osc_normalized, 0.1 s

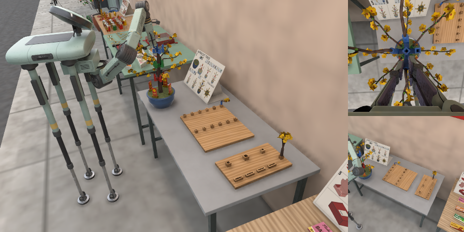R 593 109 462, 14 2 -99, 24 -97 2, 12. Base. Camera 669 -1701 1070, 1 83 -56, 99 -7 -8

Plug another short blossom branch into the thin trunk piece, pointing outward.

[-0.004, -0.001, 0.000, 0.000, 0.000, 0.000, 1.00, 0.000, 0.000, 0.000]
